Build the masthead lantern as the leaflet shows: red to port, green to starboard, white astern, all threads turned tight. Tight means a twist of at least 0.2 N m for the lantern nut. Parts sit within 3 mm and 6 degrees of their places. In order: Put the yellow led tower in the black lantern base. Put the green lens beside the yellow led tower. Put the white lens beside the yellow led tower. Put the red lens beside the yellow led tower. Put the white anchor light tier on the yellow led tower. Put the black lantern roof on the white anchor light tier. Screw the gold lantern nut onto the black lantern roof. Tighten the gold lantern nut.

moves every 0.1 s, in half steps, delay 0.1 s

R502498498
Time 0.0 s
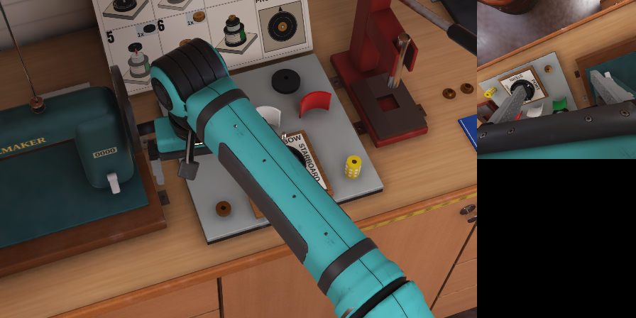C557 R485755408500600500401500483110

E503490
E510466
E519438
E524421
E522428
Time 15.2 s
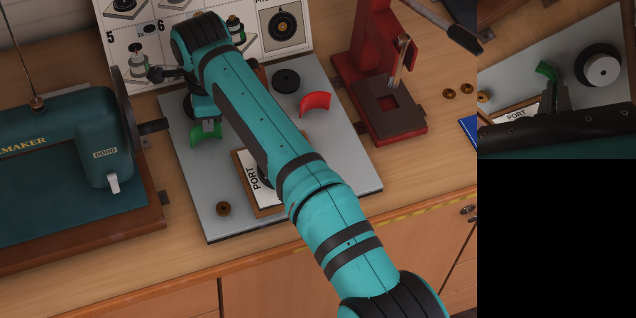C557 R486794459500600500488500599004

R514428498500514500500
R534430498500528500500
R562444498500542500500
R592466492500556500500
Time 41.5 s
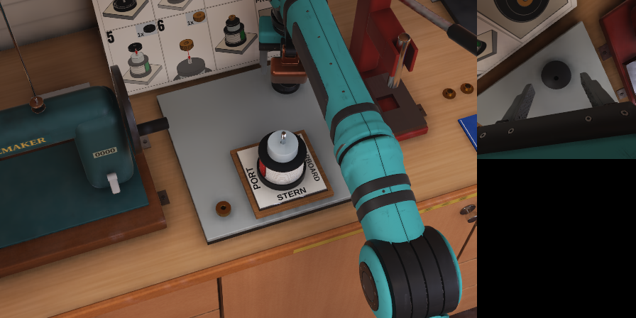C557 R524795492500600500600500496078

hold
hold
R500512498
R500528498
R500536498
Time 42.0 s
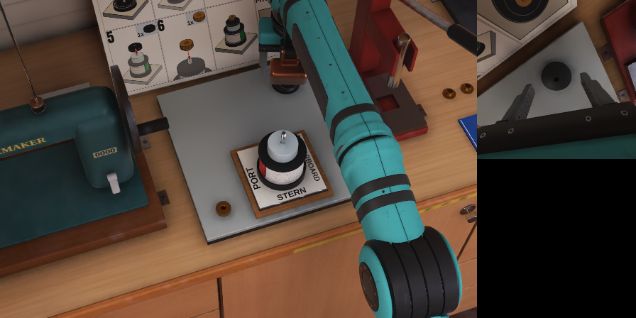C557 R524796492500600500600500496078

R502530498
R502520496
R502512498500500500460
R500504498500500500460
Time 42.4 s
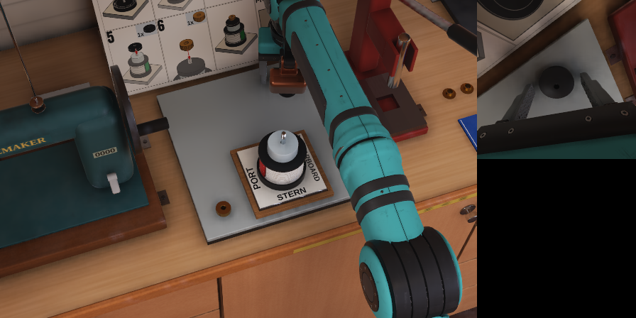C557 R524802492500600500600500496078

R500500498500500500460
R500498498500500500490
R502494498500500500490
R502474498500500500490
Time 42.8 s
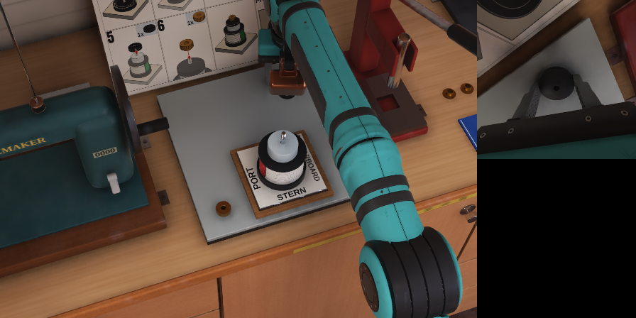C557 R524803492500600500600500496056

R502444498
R500406494
R499380486
R499366474
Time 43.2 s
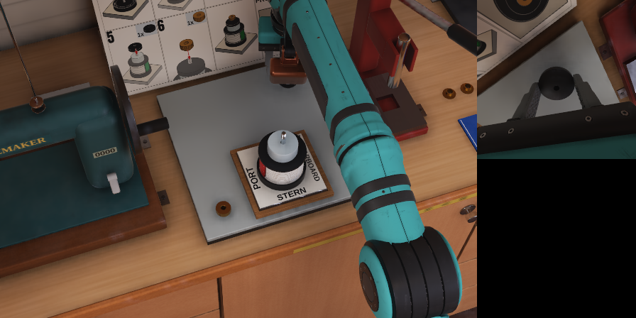C557 R524792491500600500600500496056

R498368458
R496392436
R495420416
R494450390
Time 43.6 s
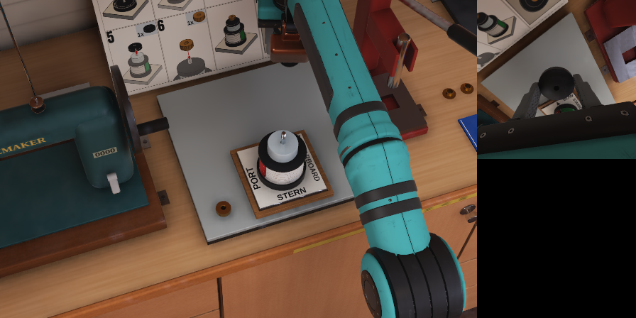C557 R523770483500600500600500496056

R493468372
R491480360
R491484358
R491494366
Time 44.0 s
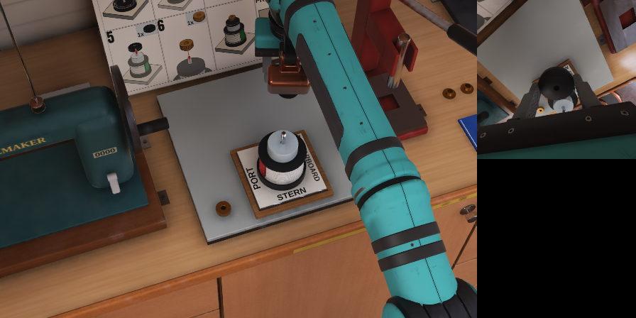C557 R521764459501600501600499496056

R491502378
R495514412
R498520446
R499516478
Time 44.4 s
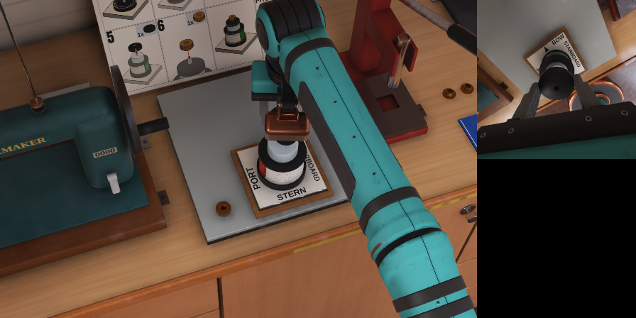C557 R520766439501600501600499496056

hold
hold
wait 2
R502500498
R502504498
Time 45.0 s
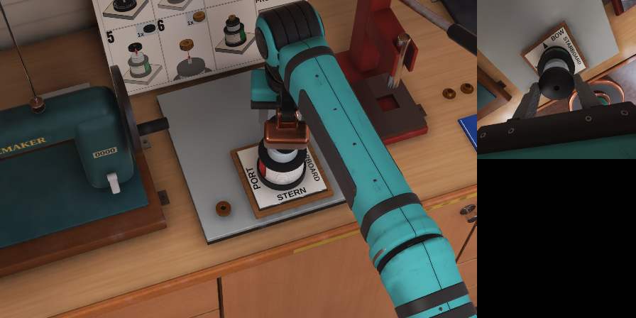C557 R519767438500600500600500496056

R502510498
R502512498
R502514498
R502516498
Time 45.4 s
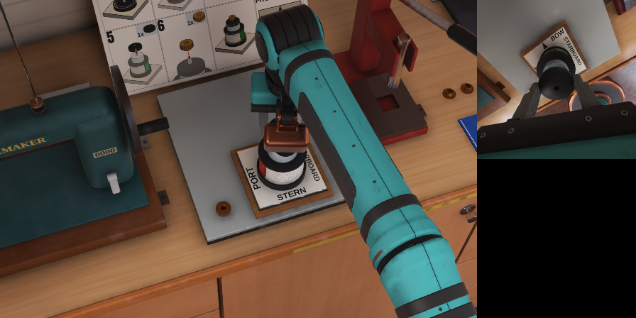C557 R520770438501600500600499496056

R500524498
R500530498
R502528498
R502518500
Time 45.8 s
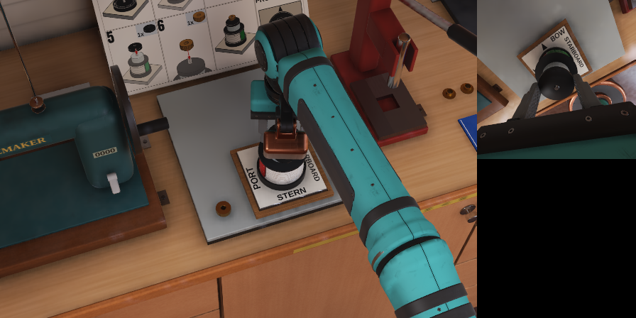C557 R519775438501600500600499496056

R502508498
hold
hold
R502500498500500500514
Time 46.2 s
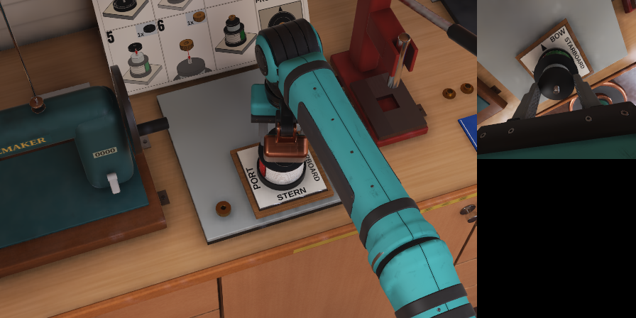C557 R519777438500600500600500496056

hold
hold
hold
R500488498
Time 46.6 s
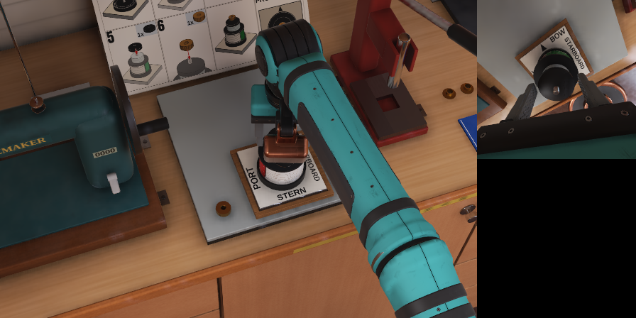C557 R520777438500600500600500496070

R500470498
R500460490
R497464474
R492480448500498502500
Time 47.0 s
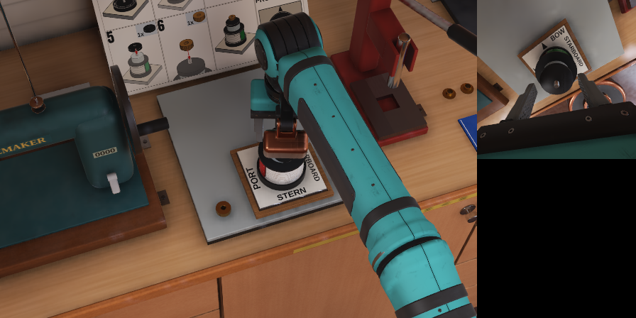C557 R519772437500600500600500496070

R483500419
R471518407500496500477
R453532415
R433544442500496500500
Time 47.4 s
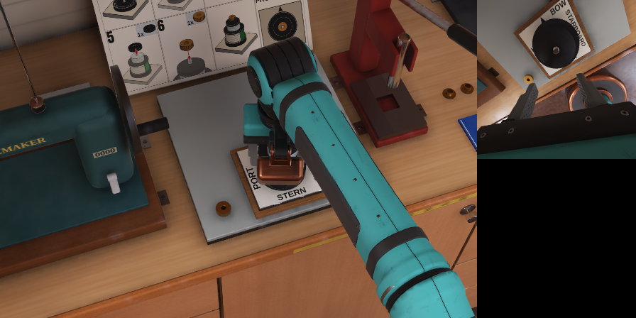C557 R515773423500600500600500498055

R413556472
R406564491500496502500
R416576501
R440576502
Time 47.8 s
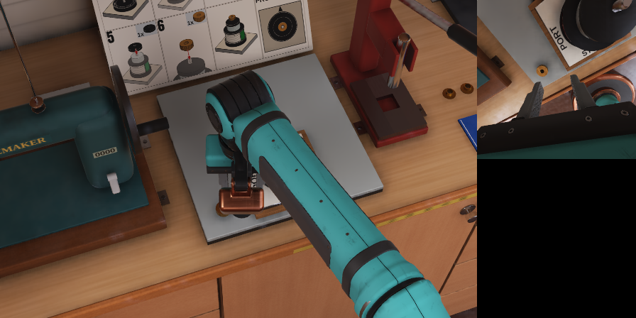C557 R499784418500600500600500500047

R468564502500498500500
R488542500
hold
R502502498500500502500
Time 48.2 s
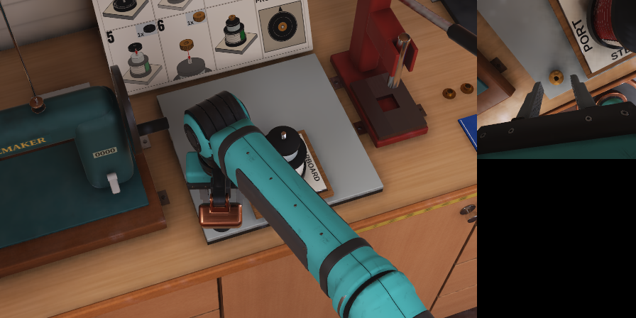C557 R493796418501600500600499501047

hold
hold
hold
R502512500
R502524500
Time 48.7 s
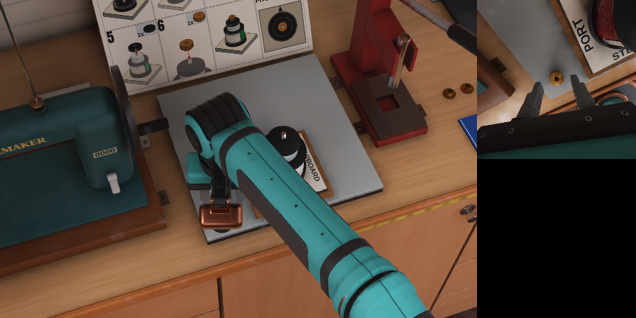C557 R493796418500600500600500501047

R502532500
R502526498
R502518498
R502510498500500500460
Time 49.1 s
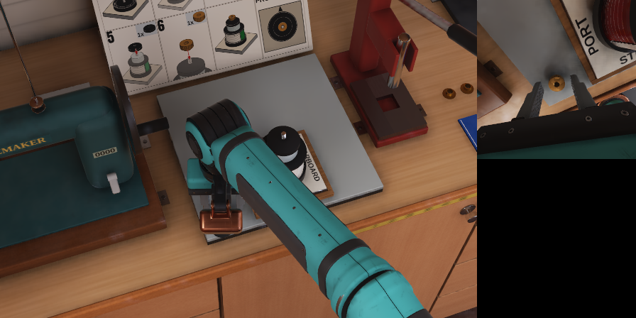C557 R493801418500600500600500501047

R502502500500500500460
R502498498500500500461
R502498498
R502494498
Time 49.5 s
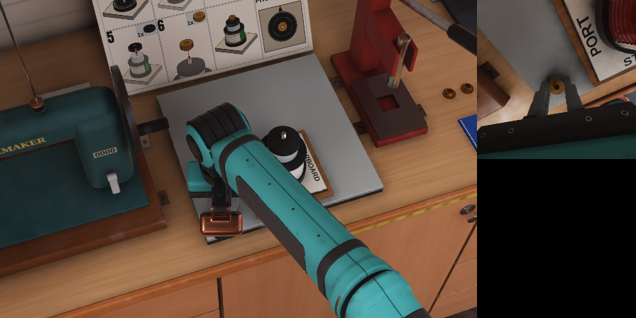C557 R493803418500600500600500501024

R502474500
R502446500
R504408500500498500500
R508382502500496500500
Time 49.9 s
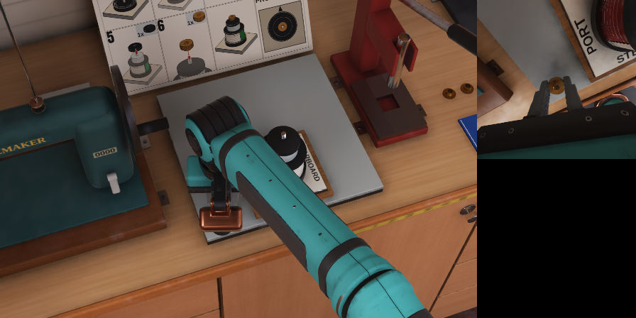C557 R493797418500600500600500501024

R514366506500496500500
R522366512500496500500
R533388521500496500500
R547418532
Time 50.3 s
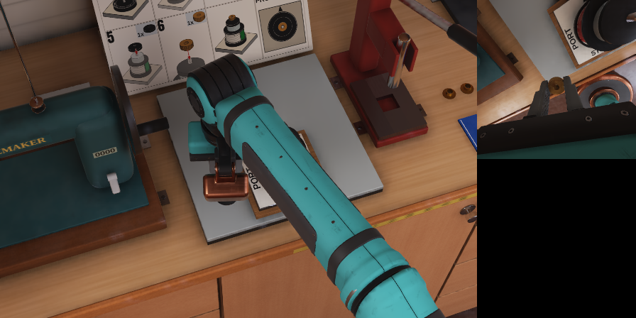C557 R496773420500600500600500503024

R568450547500496500500
R585468562
R595482567
R590494563502498500500
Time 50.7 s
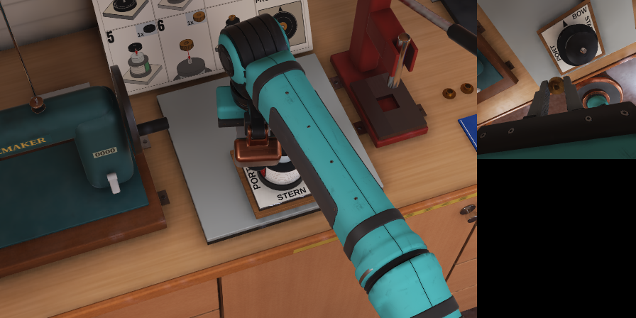C557 R508764430500600500600500506024

R567510546
R541520525502498498500
R515518509
hold
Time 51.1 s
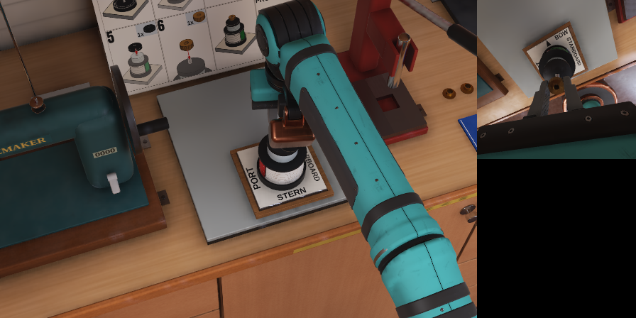C557 R519766438500600500600500507024

R502500498500500500500
hold
hold
R500502498
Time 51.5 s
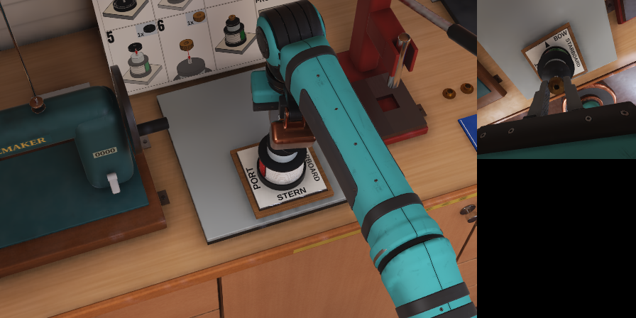C557 R520767438500600500600500507024

R500506498
R500510498
R500514498
R500516498
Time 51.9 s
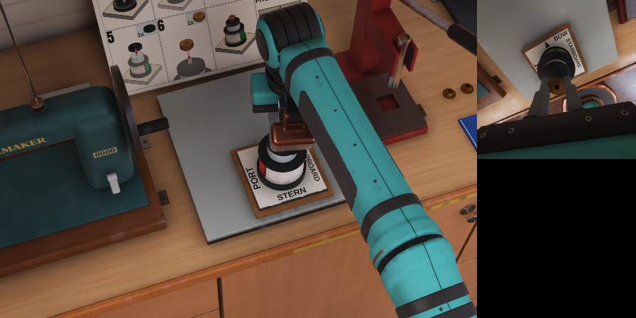C557 R519769438500600500600500507024

R500514498500506500500
R502508498500542500500
R502502498500582500500
R502500498500612500500
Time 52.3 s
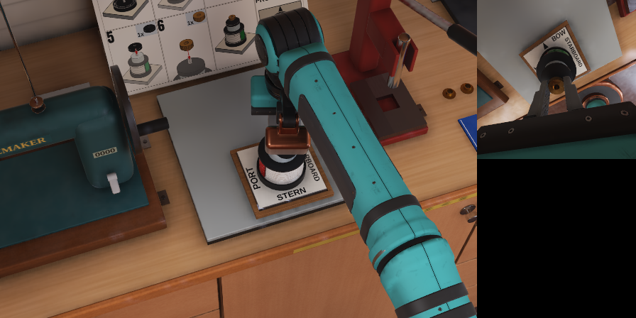C557 R519771438500600500600500492024

R502500498500624500500
R501500497500628500500
R501500497500630500500
R501500499501630501500
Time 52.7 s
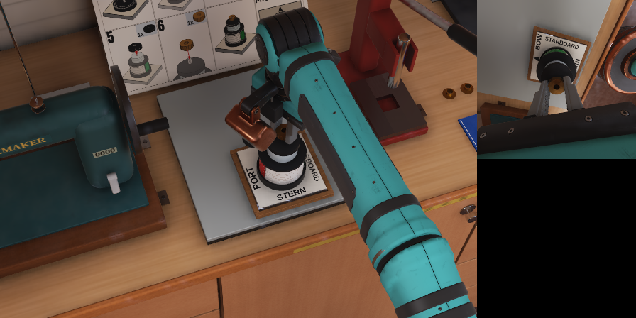C557 R519771438500600500564500423024

R501500498502630501500
R501500498500628500500
R500500498500628500500
R502500498502628500500
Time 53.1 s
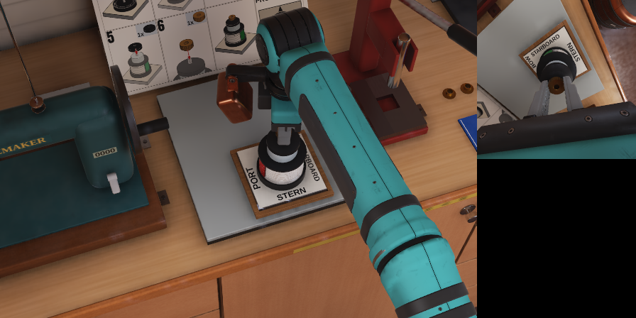C557 R519771438500600500487500401024

R501500498502630500500
R501500497502630499500
R502500499500630500500
R501500498500628500500
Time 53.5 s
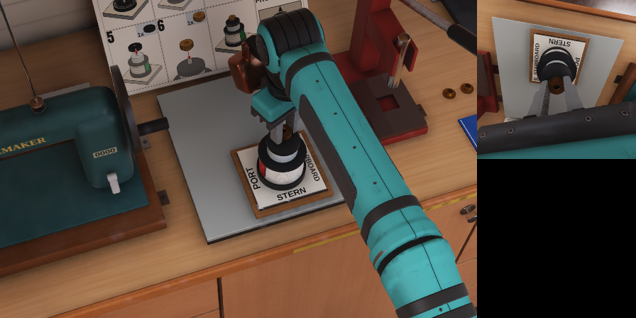C557 R519771438500600500417500444024

R501500498501628498500
R501500498501630498500
R502500498500630500500
R502500498500630500500
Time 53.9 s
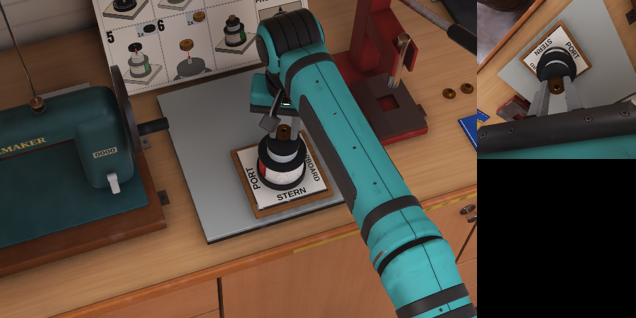C557 R519771438500600500403500523024

R502500499500628500500
R502500499500628500500
R501500499500628500500
R501500498500630500500
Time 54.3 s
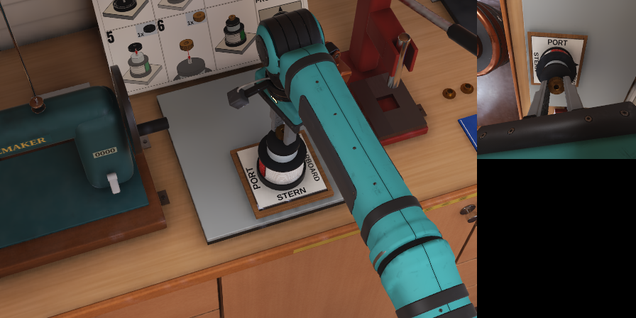C557 R519771438500600501451499587024

R503500499500630500500
R502500498500630500500
R502500498500628500500
R501500498500624500500
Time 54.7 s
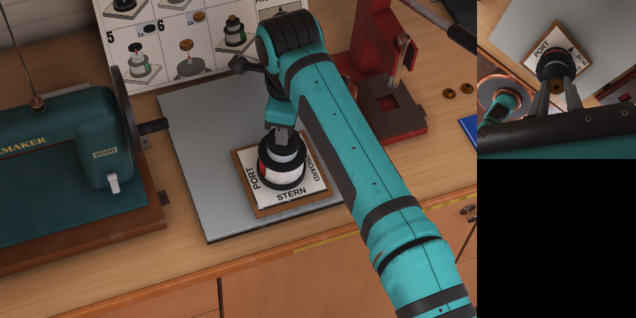C557 R519771438500600501533499595024

R501500497500612500500
R503500498500574500500
R503500497499534501500
hold
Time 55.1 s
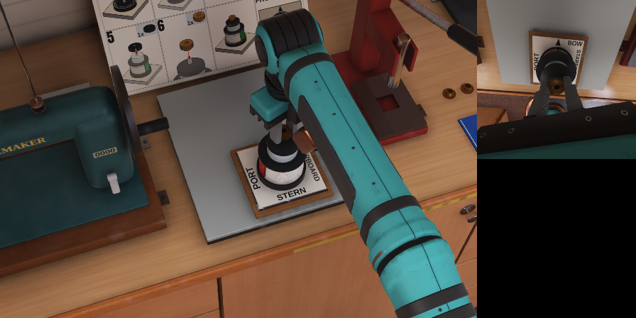C557 R519771438500600500581500558024

R502500497500502500500
hold
hold
R502500497500500500511
hold
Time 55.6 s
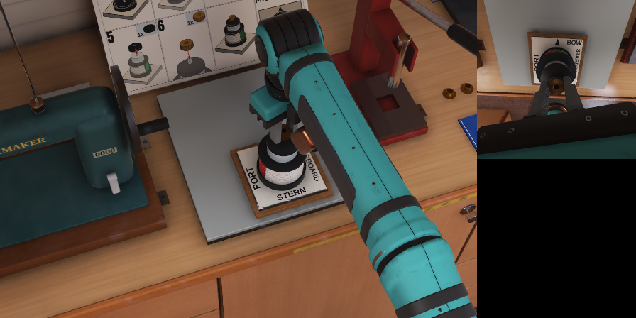C557 R519771438500600500582500557024

hold
hold
R501498498500496500500
R501498498500472500500
R501498498500444500500
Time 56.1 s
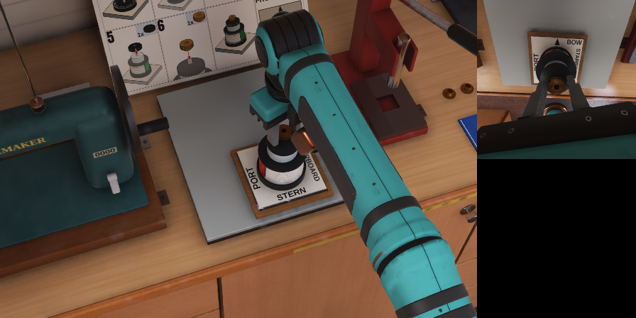C557 R519772438500600500582500557035

R501496498500410500500
R501496499500388500500
R502498499500376500500
R502498499500372500500
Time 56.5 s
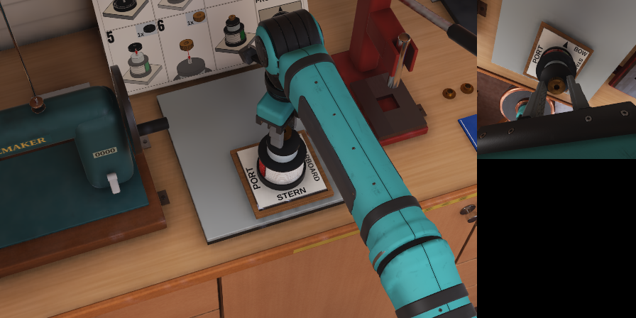C557 R519772438500600500544500590035

R501498498500372500500
R502496498500372500500
R500498498500372500500
R501498498500372500500
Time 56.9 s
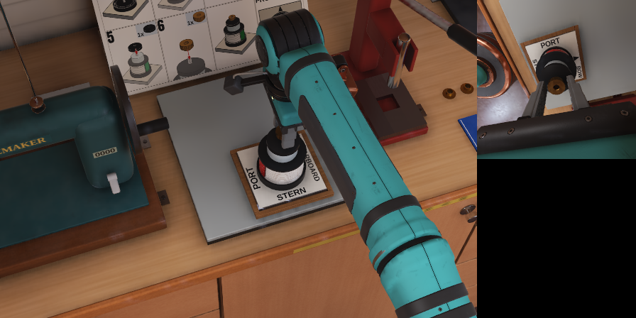C557 R519772438500600500464500593035

R501498498500372500500
R503496497500372500500
R502496496500372500500
R501498497501372502500
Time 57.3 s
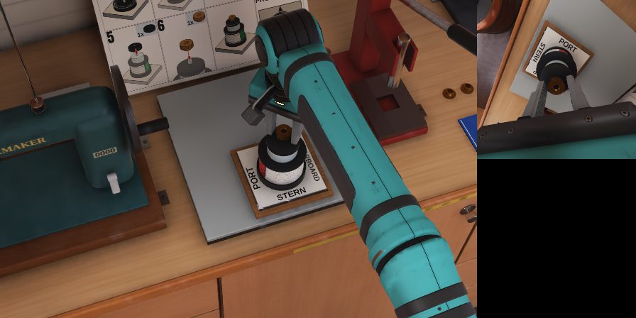C557 R519772438500600500407500535035

R502498498500372502500
R502498498500372500500
R502498499500372500500
R501498498500372500500
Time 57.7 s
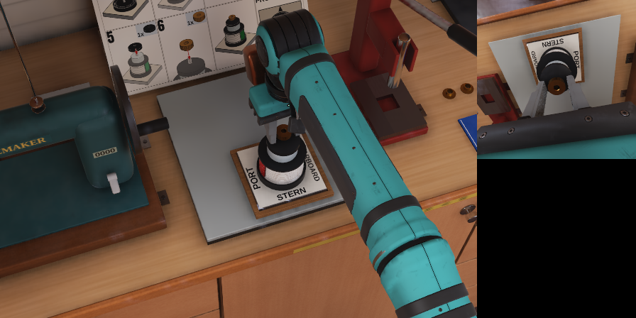C557 R519772438500600500411500455035

R501498498499372502500
R502496499500372500500
R502496499500372500500
R501496498500372500500
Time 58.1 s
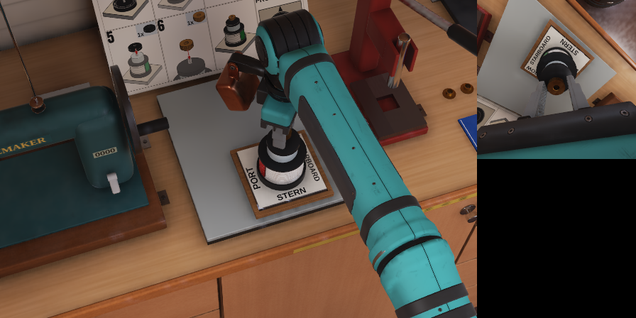C557 R519772438500600500474500403035

R502498498498372500500
R500498498500372500500
R501498498500372500500
R501498498500376500500
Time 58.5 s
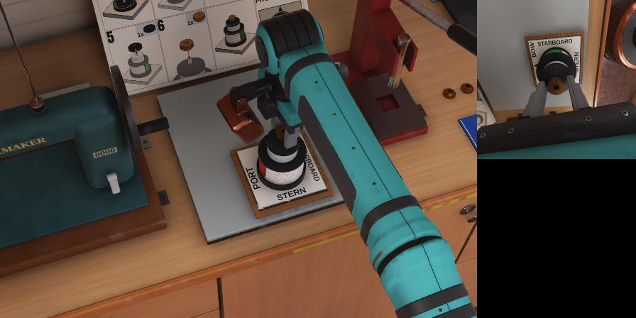C557 R519772438500600500554500416035

R501498499499390499500
R502498499500412500500
R501496497500448500500
R501496498500478500500
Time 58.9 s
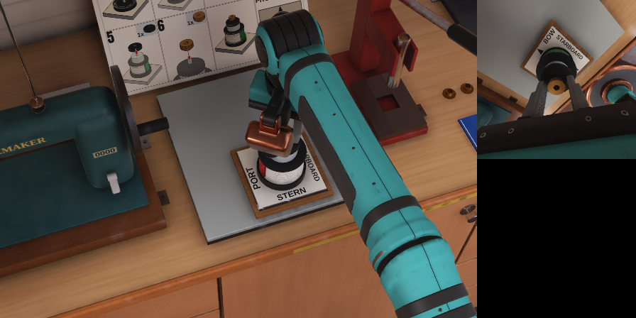C557 R519772438500600500596500473035

hold
hold
hold
R502498498500500500465
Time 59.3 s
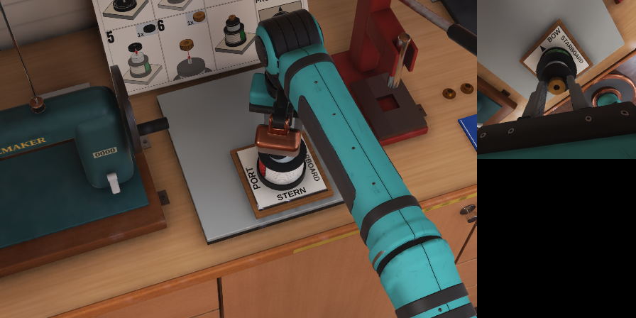C557 R519772438500600500598500482035

hold
hold
hold
R502498498500506500500
R502498498500528500500
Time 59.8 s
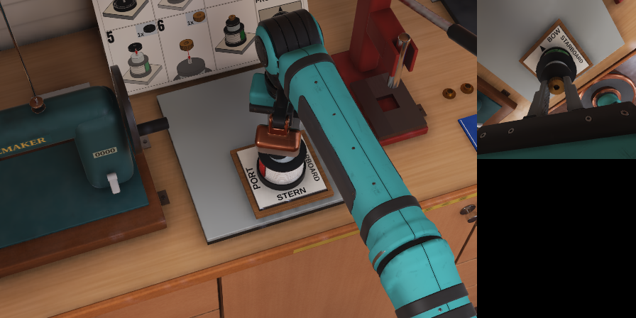C557 R519772438500600500598500482024

R502498498500556500500
R501498498500590500500
R502498499500612500500
R502498499500624500500
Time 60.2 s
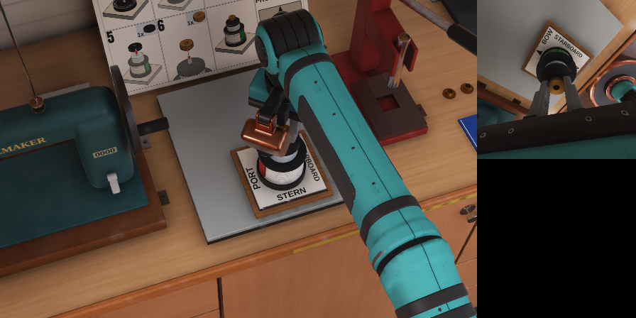C557 R519772438500600500588500452024

R502498499501628502500
R501498498502628501500
R503498499500628500500
R502498499500628500500
